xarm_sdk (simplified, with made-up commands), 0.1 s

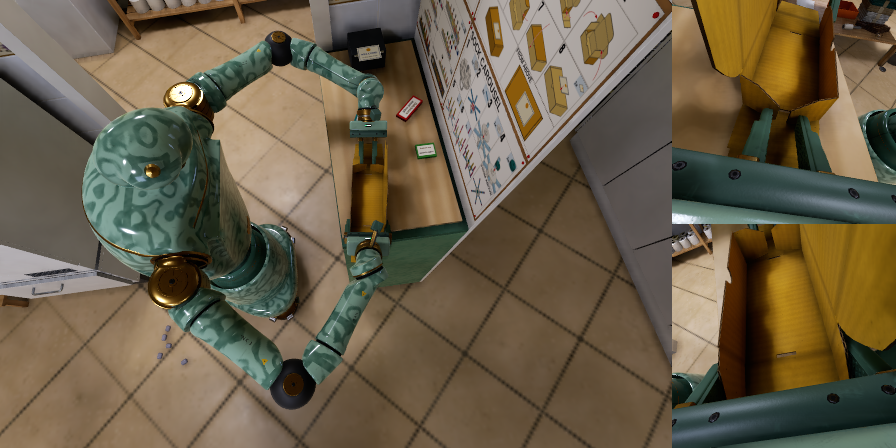R 537 -82 28, 12 80 -59, 99 -15 -1, 99. L 570 119 37, -13 -82 -56, -99 16 0, 26. Base. Camera 469 -402 911, -2 35 -93, 99 -12 -7
right.set_servo_cartesian([536.6, -82.1, 28.0, -178.6, -53.8, 80.0])
right.set_gripper_position(761)
left.set_servo_cartesian([569.8, 118.9, 37.5, -179.7, -55.9, -99.6])
left.set_gripper_position(205)
base.move(0.0, 0.0, 0.0)

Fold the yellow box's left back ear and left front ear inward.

right.set_servo_cartesian([536.7, -82.0, 27.4, -178.4, -53.7, 79.9])
right.set_gripper_position(748)
left.set_servo_cartesian([569.8, 116.8, 37.8, -179.5, -56.0, -99.7])
